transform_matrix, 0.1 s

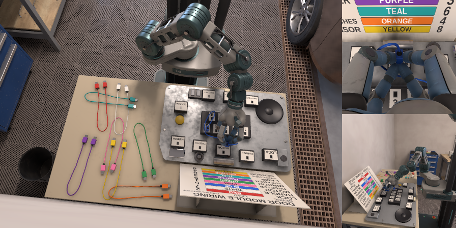R 536 223 113, 67 0 -75, -52 -71 -47, 8, tips 0 -18 155, 20 0 156, 0 9 152, -10 0 151. Base. Camera 830 6 1074, -38 -3 -93, -11 99 1
matrix: 0.530 -0.525 0.667 0.536 -0.704 -0.710 0.001 0.223 0.473 -0.470 -0.745 0.113; gripper: 0.008; thumb: 0.000 -0.018 0.155; index: 0.020 0.000 0.156; middle: 0.000 0.009 0.152; ring: -0.010 0.000 0.151
base: 0.000 0.000 0.000

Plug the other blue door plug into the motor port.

matrix: 0.517 -0.537 0.666 0.553 -0.714 -0.701 -0.011 0.224 0.473 -0.470 -0.745 0.105; gripper: 0.000; thumb: 0.000 -0.005 0.149; index: -0.003 0.000 0.144; middle: 0.000 0.000 0.146; ring: -0.001 0.000 0.146
